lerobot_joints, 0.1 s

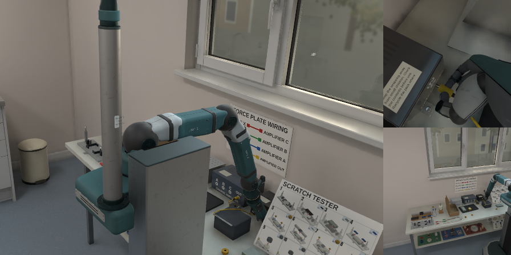R joints 97 80 78 1 97, 14 -612 33, 55 -43 -72, -80 -2 -60, 3, tips 18 34 107, 18 58 108, 6 45 63. Torso joints 872. Base. Camera -869 639 1012, 69 -63 -36, -66 -75 6
{"j1.pos": 97.2, "j2.pos": 79.8, "j3.pos": 77.8, "j4.pos": 1.1, "j5.pos": 97.2, "grip.pos": 3, "thumb_x.pos": 18.3, "thumb_y.pos": 33.7, "thumb_z.pos": 106.8, "index_x.pos": 18.3, "index_y.pos": 58.0, "index_z.pos": 107.7, "middle_x.pos": 6.3, "middle_y.pos": 45.1, "middle_z.pos": 63.3, "t1.pos": 872.2, "forward.pos": 0.0, "left.pos": 0.0, "turn_left.pos": 0.0}

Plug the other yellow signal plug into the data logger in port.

{"j1.pos": 97.3, "j2.pos": 80.1, "j3.pos": 77.0, "j4.pos": 1.6, "j5.pos": 97.2, "grip.pos": 0, "thumb_x.pos": 19.0, "thumb_y.pos": 38.0, "thumb_z.pos": 105.1, "index_x.pos": 19.5, "index_y.pos": 54.5, "index_z.pos": 106.1, "middle_x.pos": 6.3, "middle_y.pos": 44.3, "middle_z.pos": 62.9, "t1.pos": 872.2, "forward.pos": -0.1, "left.pos": 0.0, "turn_left.pos": 0.0}
